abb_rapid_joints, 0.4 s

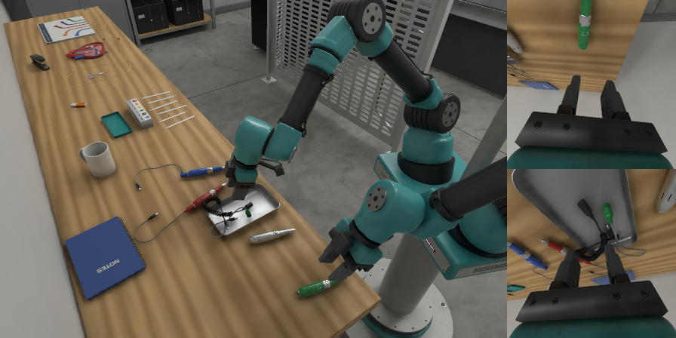R joints -22 46 99 -44 35 51, 698 -42 90, 28 2 -96, -8 100 -1, 41. L joints 3 15 140 -113 21 108, 532 271 139, 50 6 -86, -14 99 -1, 35. Camera 759 630 783, -12 -73 -67, -98 18 -1
T_ROB_R: MoveAbsJ [-21.6,45.7,98.7,-44.2,34.5,50.7], vmax, fine, tool0;
T_ROB_R: g_MoveTo 41.4;
T_ROB_L: MoveAbsJ [3.5,15.2,139.5,-113.0,20.5,107.6], vmax, fine, tool0;
T_ROB_L: g_MoveTo 35.1;

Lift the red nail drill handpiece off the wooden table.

T_ROB_R: MoveAbsJ [-15.9,45.4,94.3,-31.6,35.2,16.7], vmax, fine, tool0;
T_ROB_R: g_MoveTo 51.6;
T_ROB_L: MoveAbsJ [1.9,11.0,139.3,-99.5,20.1,94.6], vmax, fine, tool0;
